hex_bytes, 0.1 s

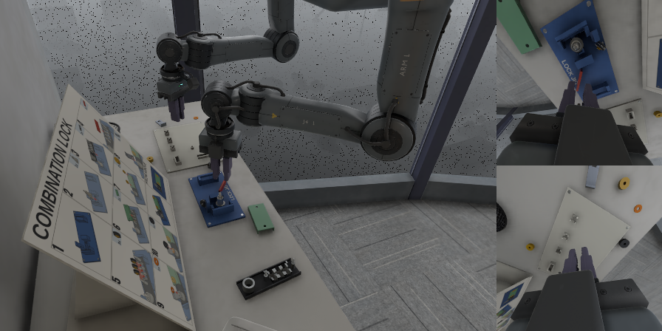R -212 505 931, -1 100 0, 50 0 87, 11. L -60 539 688, 0 100 0, -97 0 25, 19. Base. Camera 595, 1 60 80, 100 -2 0

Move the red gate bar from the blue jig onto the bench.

800800800800800800E287FF800821800800800CCF800800800
